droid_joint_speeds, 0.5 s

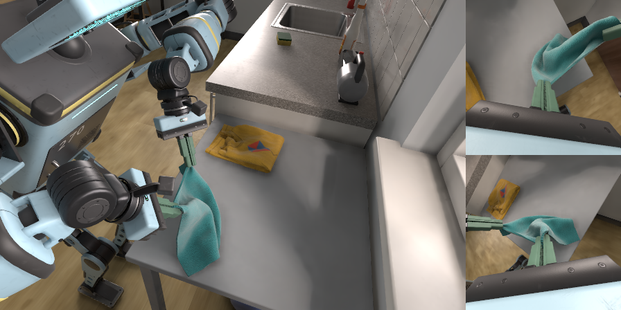R joints 122 68 -75 126 -79 61 20, 476 -188 962, 31 58 -75, 67 -70 -26, 3. L joints 152 19 -103 120 -92 60 65, 442 -30 945, 35 -30 -89, -64 -77 0, 2. Torso joints 315. Base. Camera 662 -496 1437, -18 72 -67, 95 31 8

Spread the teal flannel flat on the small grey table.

[0.20, -0.20, 0.05, -0.40, 0.34, 0.13, 0.10, 1.00, -0.04, 0.28, 0.26, -0.21, 0.22, 0.18, -0.57, 1.00, 0.002, 0.000, 0.000, 0.000]
